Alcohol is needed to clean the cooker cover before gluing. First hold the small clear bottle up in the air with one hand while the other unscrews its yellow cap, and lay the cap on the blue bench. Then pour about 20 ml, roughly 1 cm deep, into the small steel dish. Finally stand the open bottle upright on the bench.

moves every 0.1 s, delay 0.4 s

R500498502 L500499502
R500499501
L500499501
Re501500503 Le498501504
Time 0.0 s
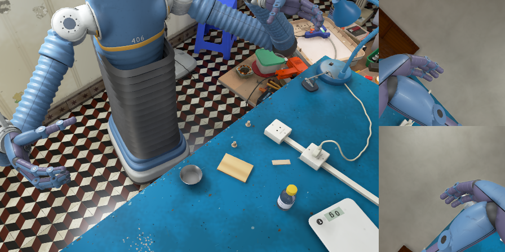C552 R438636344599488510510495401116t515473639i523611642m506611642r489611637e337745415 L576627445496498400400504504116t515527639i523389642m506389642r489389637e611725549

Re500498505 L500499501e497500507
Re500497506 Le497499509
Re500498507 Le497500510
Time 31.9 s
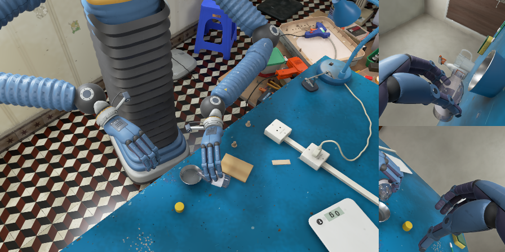C552 R473691369540585466563448442061t515504644i523579642m506579642r490580637e315641414 L522715371513563424518574564040t515483645i524427643m506429643r490435637e584702533

L503495501501500506500e501498498
hold
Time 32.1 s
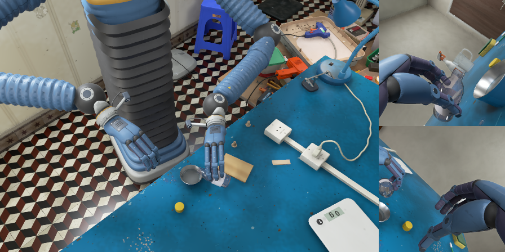C552 R473691369540585466563448442061t515504644i523579642m506579642r490580637e315641414 L522713371505567426509573567040t515483645i524427643m506429643r490435637e585699532

hold
hold
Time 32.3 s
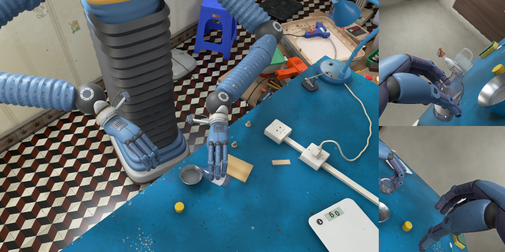C552 R473691369540585466563448442061t515504644i523579642m506579642r490580637e315641414 L523711371496570429500572570040t515483645i524427643m506429643r490435637e586698532

hold
hold
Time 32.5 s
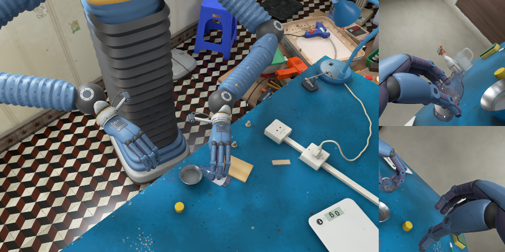C552 R473691369540585466563448442061t515504644i523579642m506579642r490580637e315641414 L523711371495570429499571570040t515483645i524427643m506429643r490435637e586698533

L501499502
hold
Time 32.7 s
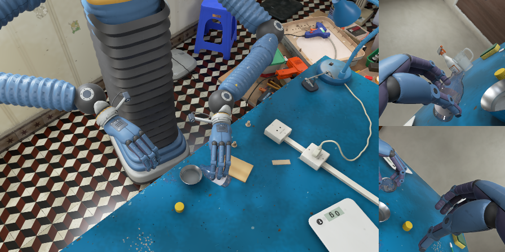C552 R473691369540585466563448442061t515504644i523579642m506579642r490580637e315641414 L523711371495570429499572570040t515483645i524427643m506429643r490435637e586698533

L501498502
hold
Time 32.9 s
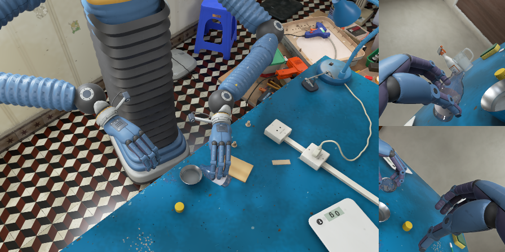C552 R473691369540585466563448442061t515504644i523579642m506579642r490580637e315641414 L523711371495570429499572570040t515483645i524427643m506429643r490435637e586698533

hold
L501497501500500501500
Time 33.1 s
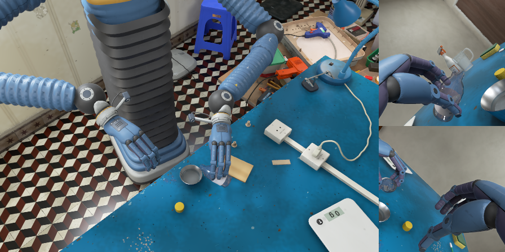C552 R473691369540585466563448442061t515504644i523579642m506579642r490580637e315641414 L523711371495570429499572570040t515483645i524427643m506429643r490435637e586698533

L502496501501500503500
L502495501502500506500
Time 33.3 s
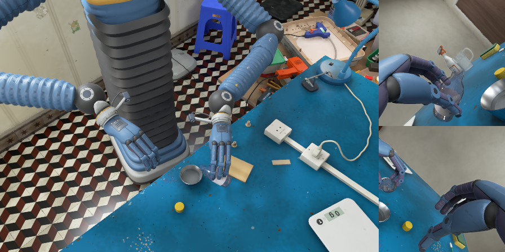C552 R473691369540585466563448442061t515504644i523579642m506579642r490580637e315641414 L523711371495570429499572570040t515483645i524427643m506429643r490435637e586698533

L502494501502500509500
L503492500503500512500
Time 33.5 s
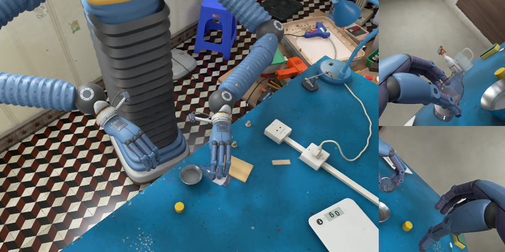C552 R473691369540585466563448442061t515504644i523579642m506579642r490580637e315641414 L523711371495570429499572570040t515483645i524427643m506429643r490435637e586698533

L505491499504500514500
L505490499504500516500
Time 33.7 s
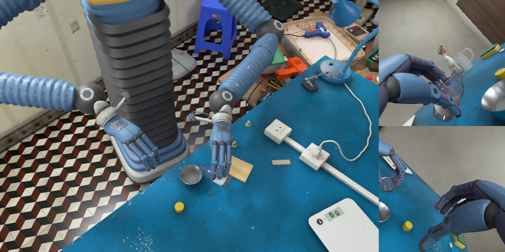C552 R473691369540585466563448442061t515504644i523579642m506579642r490580637e315641414 L523710371492571430496570571040t515483645i524427643m506429643r490435637e587697533

L505492498504499517500
L505494497504499518500
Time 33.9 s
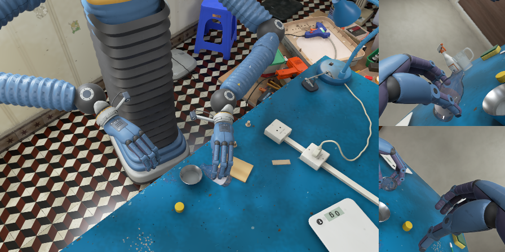C552 R473691369540585466563448442061t515504644i523579642m506579642r490580637e315641414 L523709371488571431492569572040t515483645i524427643m506429643r490435637e587696533

L505495495504499518500
L505497494504498517500e498498495
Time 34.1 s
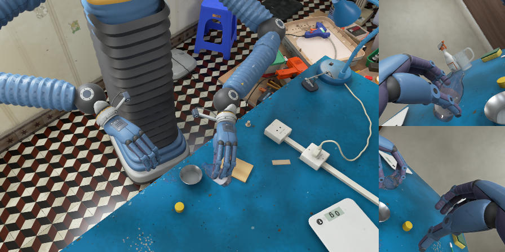C552 R473691369540585466563448442061t515504644i523579642m506579642r490580637e315641414 L524707370478571433482564575040t515483645i524427643m506429643r490435637e588695533

L505498494504497517500
L505499494504497517500
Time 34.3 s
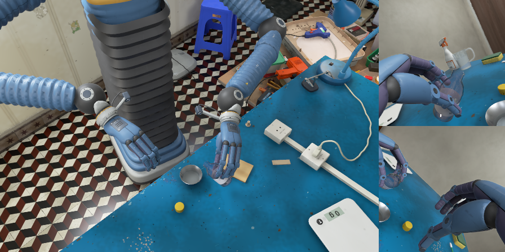C552 R473691369540585466563448442061t515504644i523579642m506579642r490580637e315641414 L524707370471570435475560576040t515483645i524427643m506429643r490435637e588695533

L505500494504497517500
L506499494504497517500
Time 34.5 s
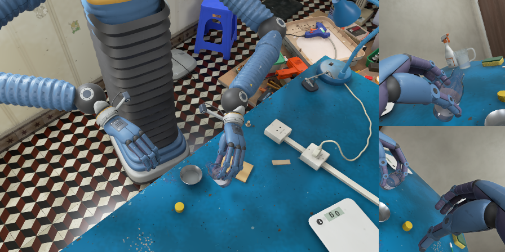C552 R473691369540585466563448442061t515504644i523579642m506579642r490580637e315641414 L525706368460567437465552578040t515483645i524427643m506429643r490435637e588694532

L505499494503497517500
L505501495503497517500
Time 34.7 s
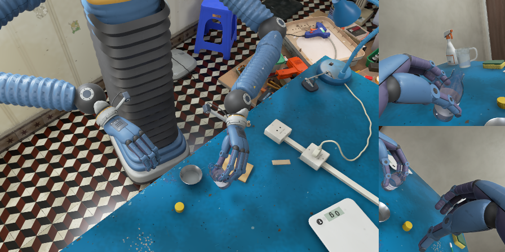C552 R473691369540585466563448442061t515504644i523579642m506579642r490580637e315641414 L526706367453564439457544579040t515483645i524427643m506429643r490435637e587695531

L504503495503497516500
L504507496503498512500
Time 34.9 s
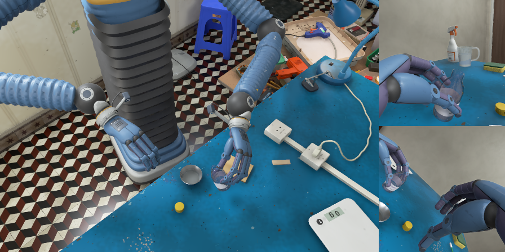C552 R473691369540585466563448442061t515504644i523579642m506579642r490580637e315641414 L526706365448560439452538579040t515483645i524427643m506429643r490435637e586696531

L502512498502498508500
L502514500501499504500e495505498
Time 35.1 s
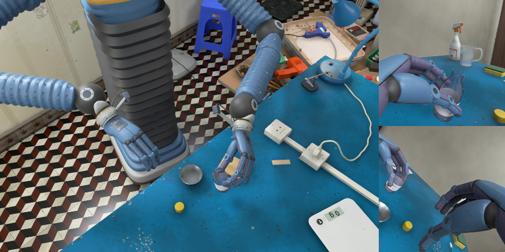C552 R473691369540585466563448442061t515504644i523579642m506579642r490580637e315641414 L527706364442555439446529579040t515483645i524427643m506429643r490435637e585698530

L500514501e497504498
L501510501e497503498
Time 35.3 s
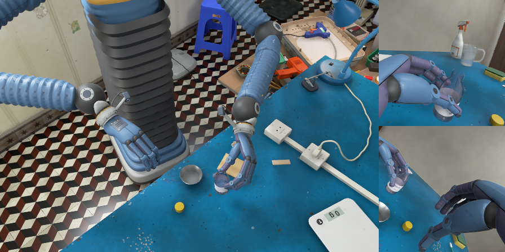C552 R473691369540585466563448442061t515504644i523579642m506579642r490580637e315641414 L528708362436548440441519578040t515483645i524427643m506429643r490435637e584699530

L500508502
L500501502
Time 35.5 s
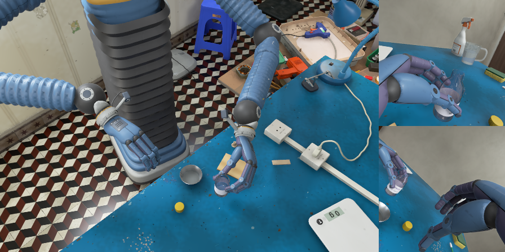C552 R473691369540585466563448442061t515504644i523579642m506579642r490580637e315641414 L528710362436547440439517578040t515483645i524427643m506429643r490435637e583701530

hold
L500500501
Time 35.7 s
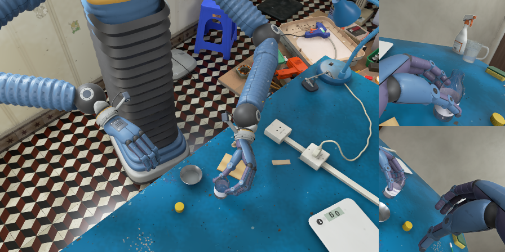C552 R473691369540585466563448442061t515504644i523579642m506579642r490580637e315641414 L528713362435547440439516578040t515483645i524427643m506429643r490435637e582702530

L500500501
Lt501479500i498516496m500508497r500502500
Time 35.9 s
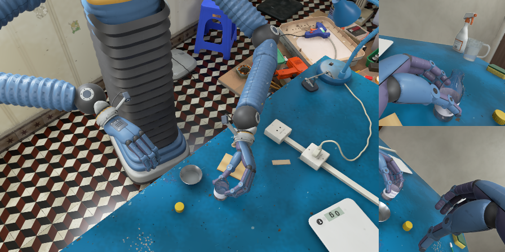C552 R473691369540585466563448442061t515504644i523579642m506579642r490580637e315641414 L528715362435547440439516578040t515483645i524427643m506429643r490435637e582702530

Lt500493500i499505499m500503499r500501500
L499500502t500501500i500499500m500499500r500499500
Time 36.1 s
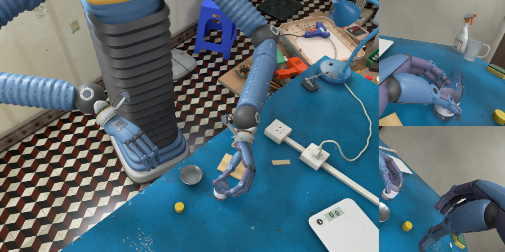C552 R473691369540585466563448442061t515504644i523579642m506579642r490580637e315641414 L528715362435547440439517578040t515483645i524427643m506429643r490435637e582702530

hold
Lr500499500
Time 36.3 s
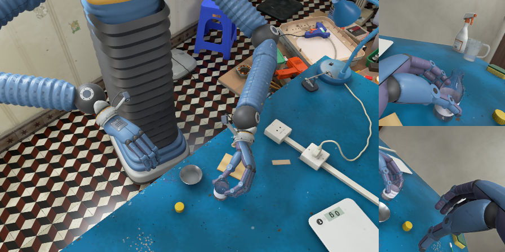C552 R473691369540585466563448442061t515504644i523579642m506579642r490580637e315641414 L528715362435547440439517578040t515483645i524427643m506429643r490435637e582702530

Lt499500500i500500499m500499500r500498500
Lt499502500i500498500m500497500r500496500
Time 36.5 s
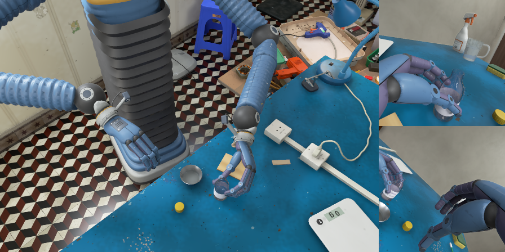C552 R473691369540585466563448442061t515504644i523579642m506579642r490580637e315641414 L528715362435547440439517578043t515485645i524425644m506428644r490435637e582702530

L502497503t499508499i499495499m500494499r500491500
L505494506t500513498i498492499m500493499r500487500
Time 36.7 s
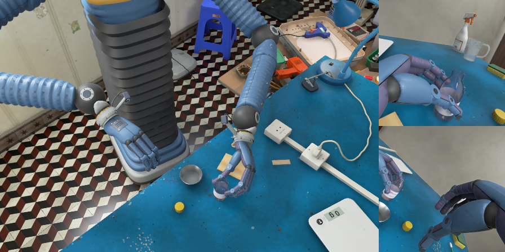C552 R473691369540585466563448442061t515504644i523579642m506579642r490580637e315641414 L528715362435547440439517578045t516486645i525424644m506427644r490434637e582702531

L510491510t500513498i499492499m500492499r500486500
L514488514t500512498i500492500m500491500r500487500
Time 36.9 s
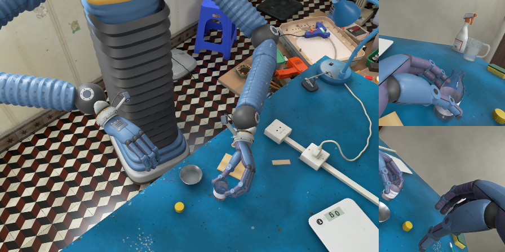C552 R473691369540585466563448442061t515504644i523579642m506579642r490580637e315641414 L528715362435547440439516578046t515486645i525424643m506426644r490433637e582702531

L515485515t500509498i500494500m500492499r500490500
L515483515i500497500
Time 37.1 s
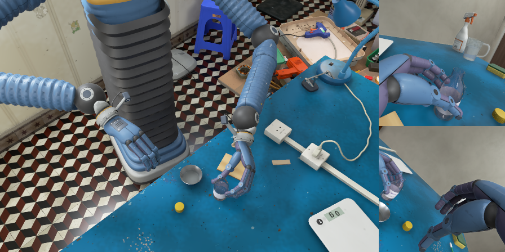C552 R473691369540585466563448442061t515504644i523579642m506579642r490580637e315641414 L528715363435547440439516578053t515490644i524421643m506423643r490428637e583702531

L516478515e517482511
L516473516500500501500e518479511
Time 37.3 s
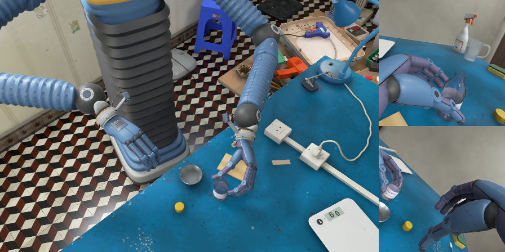C552 R473691369540585466563448442061t515504644i523579642m506579642r490580637e315641414 L531713365436547440439517578070t515501643i523414642m506416643r490416637e585700534

L517469517e518477511
L517468517e518476511
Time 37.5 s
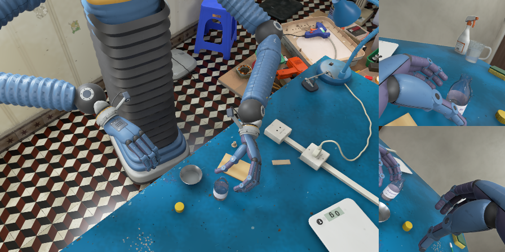C552 R473691369540585466563448442061t515504644i523579642m506579642r490580637e315641414 L534710368436547440439517578078t515505642i523411642m506412642r490412637e588698537

L514471515
L512476511
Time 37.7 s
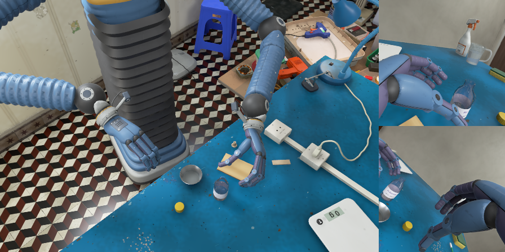C552 R473691369540585466563448442061t515504644i523579642m506579642r490580637e315641414 L538704372435546439439516578080t515506641i523411642m506411642r490411637e592694540

L508483508
L505489505
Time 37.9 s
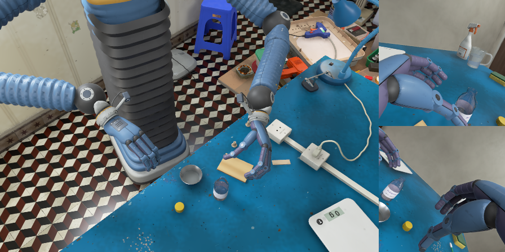C552 R473691369540585466563448442061t515504644i523579642m506579642r490580637e315641414 L541699374435546439439516578080t515506641i523411642m506411642r490411637e596689543

L503495503
L501497502
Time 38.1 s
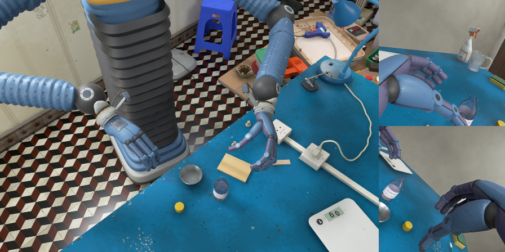C552 R473691369540585466563448442061t515504644i523579642m506579642r490580637e315641414 L544693377435546440439516578080t515506641i523411642m506411642r490411637e599686545

hold
hold
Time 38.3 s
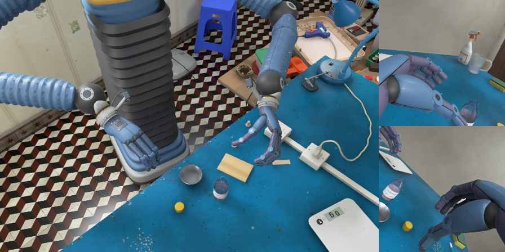C552 R473691369540585466563448442061t515504644i523579642m506579642r490580637e315641414 L545690378435546440439516578080t515506641i523411642m506411642r490411637e600684546

hold
hold
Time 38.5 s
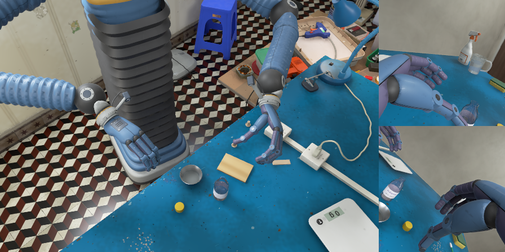C552 R473691369540585466563448442061t515504644i523579642m506579642r490580637e315641414 L546690378435546440439516578080t515506641i523411642m506411642r490411637e600684546

hold
L499498501
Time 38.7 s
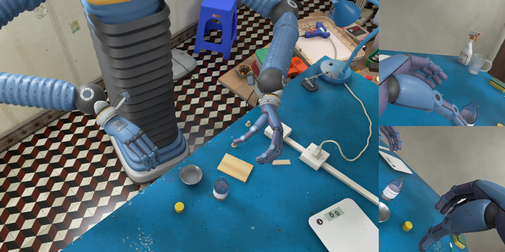C552 R473691369540585466563448442061t515504644i523579642m506579642r490580637e315641414 L546690378435546440439516578080t515506641i523411642m506411642r490411637e600684546

hold
hold
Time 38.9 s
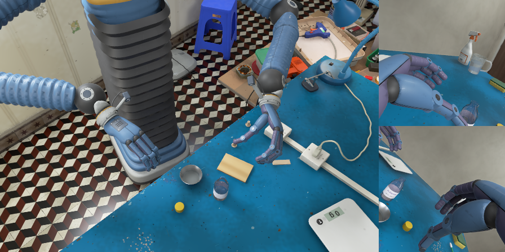C552 R473691369540585466563448442061t515504644i523579642m506579642r490580637e315641414 L546690378435546440439516578080t515506641i523411642m506411642r490411637e600684546

hold
hold
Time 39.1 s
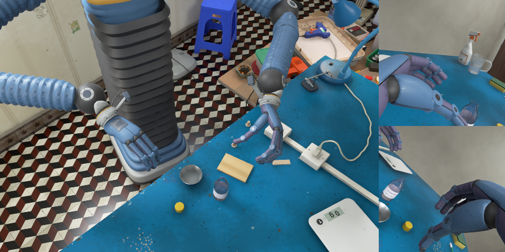C552 R473691369540585466563448442061t515504644i523579642m506579642r490580637e315641414 L546690378435546440439516578080t515506641i523411642m506411642r490411637e600684546

hold
hold
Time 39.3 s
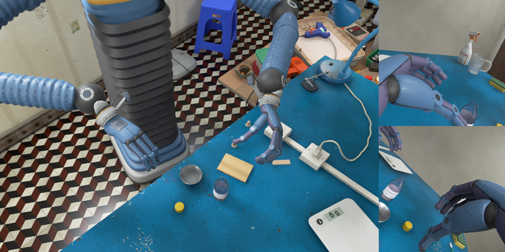C552 R473691369540585466563448442061t515504644i523579642m506579642r490580637e315641414 L545690378435546440439516578080t515506641i523411642m506411642r490411637e600684546

hold
hold
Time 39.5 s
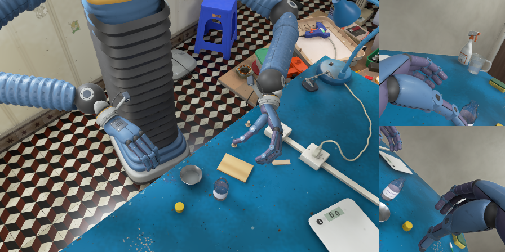C552 R473691369540585466563448442061t515504644i523579642m506579642r490580637e315641414 L545690378435546440439516578080t515506641i523411642m506411642r490411637e600684546

hold
hold
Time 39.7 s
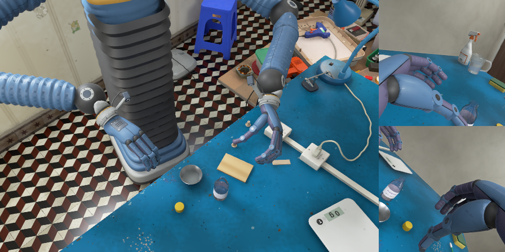C552 R473691369540585466563448442061t515504644i523579642m506579642r490580637e315641414 L545690378435546440439516578080t515506641i523411642m506411642r490411637e600684546

hold
hold
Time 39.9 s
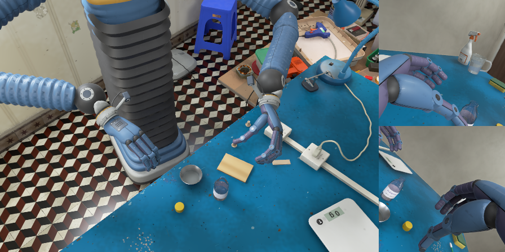C552 R473691369540585466563448442061t515504644i523579642m506579642r490580637e315641414 L545690378435546440439516578080t515506641i523411642m506411642r490411637e600684546

hold
hold
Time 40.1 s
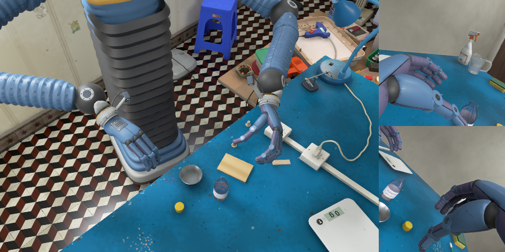C552 R473691369540585466563448442061t515504644i523579642m506579642r490580637e315641414 L545690378435546440439516578080t515506641i523411642m506411642r490411637e600684546

hold
hold
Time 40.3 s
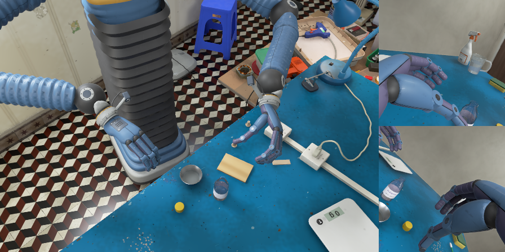C552 R473691369540585466563448442061t515504644i523579642m506579642r490580637e315641414 L545690378435546440439516578080t515506641i523411642m506411642r490411637e600684546

hold
hold
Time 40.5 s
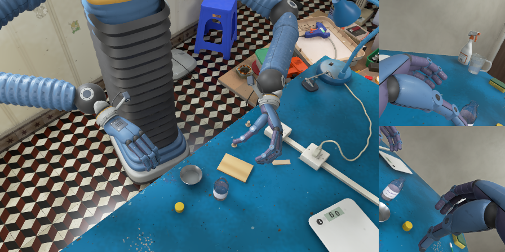C552 R473691369540585466563448442061t515504644i523579642m506579642r490580637e315641414 L545690378435546440439516578080t515506641i523411642m506411642r490411637e600684546

done
